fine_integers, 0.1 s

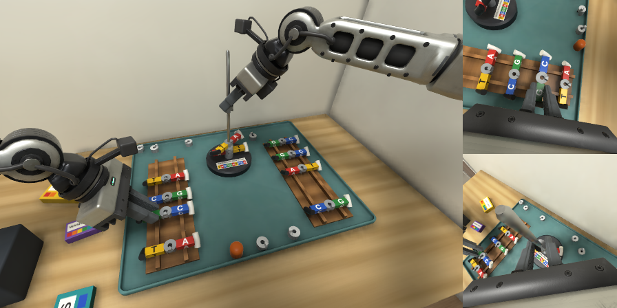R 562 -104 193, 39 51 -77, 79 -61 0, 22. L 384 89 66, 3 -51 -86, -100 -4 -1, 15. Base. Head -12 42. Camera 122 -18 430, 73 -16 -66, -21 -98 0
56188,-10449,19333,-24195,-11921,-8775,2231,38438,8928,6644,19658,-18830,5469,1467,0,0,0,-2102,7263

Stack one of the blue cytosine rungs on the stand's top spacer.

56286,-10467,14867,-24204,-11913,-8792,45,38447,8912,7380,19658,-18811,5459,0,-4,3,1,-2103,7260
